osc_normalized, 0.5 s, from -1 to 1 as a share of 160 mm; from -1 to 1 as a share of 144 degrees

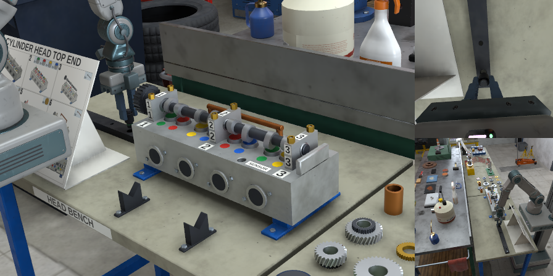R 432 19 70, 0 0 -100, 100 1 0, 23. Base. Camera -470 -1262 712, 61 67 -43, 71 -70 -9

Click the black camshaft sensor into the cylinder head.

[-0.038, -0.203, 0.674, 0.000, 0.000, 0.000, 1.00, 0.000, 0.000, 0.000]
